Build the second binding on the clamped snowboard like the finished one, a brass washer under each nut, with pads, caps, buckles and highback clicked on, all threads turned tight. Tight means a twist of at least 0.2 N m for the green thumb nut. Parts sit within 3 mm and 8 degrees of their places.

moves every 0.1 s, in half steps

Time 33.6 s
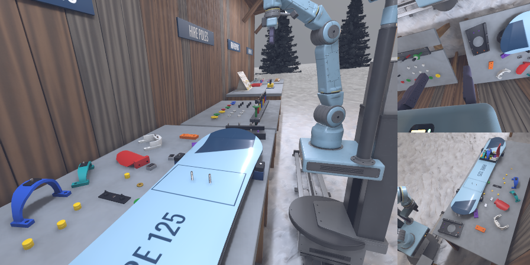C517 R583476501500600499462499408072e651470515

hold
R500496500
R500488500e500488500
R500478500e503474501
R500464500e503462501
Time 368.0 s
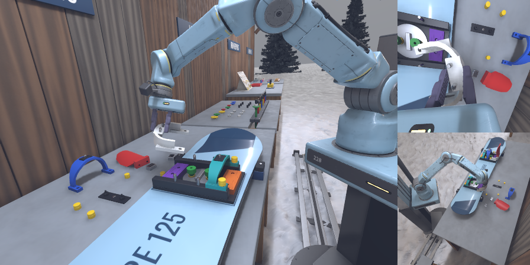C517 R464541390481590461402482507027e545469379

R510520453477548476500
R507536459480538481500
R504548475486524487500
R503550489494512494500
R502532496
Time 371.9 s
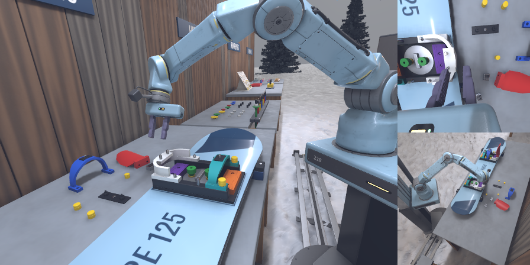C517 R462545387482591463403489520027e543473376

R451522514541452523500
R450528517542450517500
R449530515543450515500
R449530515542450513500
R449530515544448512500e475560493
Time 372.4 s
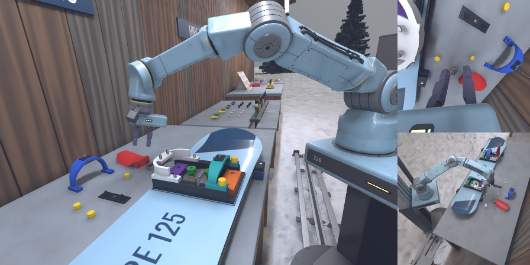C517 R448552391478597490409476465027e537485376

R450534517543450508500
R449540515546450504500
R453548515542456501500
R461558513534462499500
R473564509524472498500
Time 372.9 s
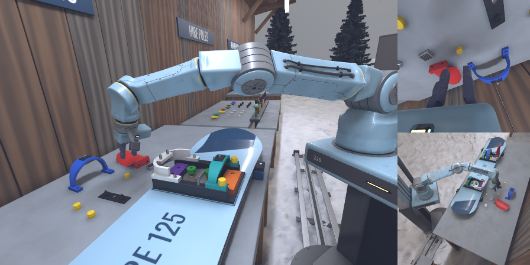C517 R436565395474595517435495424027e530505378

R485562506513486499500
R494544501
R497522499
R500504500500500500500
hold
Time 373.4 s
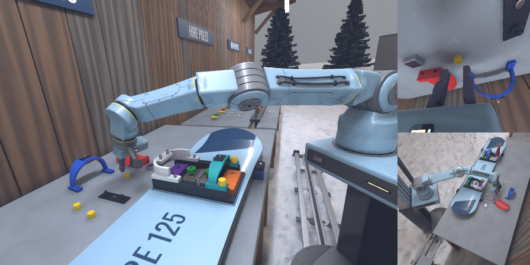C517 R434574395473594521440501420027e528513380

R500500500
R498510504
R492528507
R490536510499500503500
R493530511
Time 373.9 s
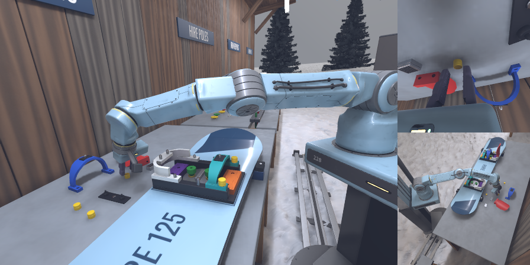C517 R433579397473594520441500420027e527517382

R497518506
hold
hold
R500500500500500500482
hold
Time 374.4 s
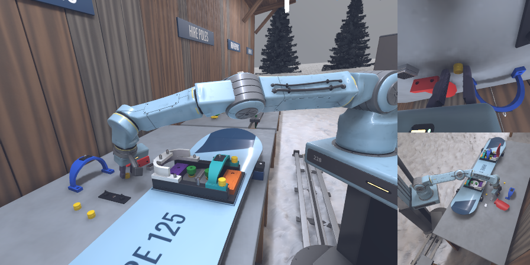C517 R432581398472594520441500420024e527519384

hold
hold
hold
hold
hold
hold
